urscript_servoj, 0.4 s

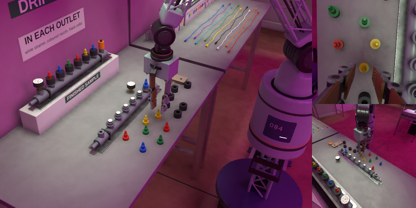R joints 55 33 125 0 21 -49, 382 -497 68, 0 0 -100, -10 -100 0, 41. Torso joints 132. Base. Camera 1437 -3 919, -73 -35 -59, -46 89 4
servoj([0.9544, 0.5843, 2.1848, 0.0013, 0.3722, -0.8561])
rq_move(195)
set_torso([0.132])
set_base([0.000, 0.000, 0.0000])

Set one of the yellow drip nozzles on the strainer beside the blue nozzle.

servoj([0.9546, 0.6456, 2.1969, 0.0049, 0.2974, -0.8594])
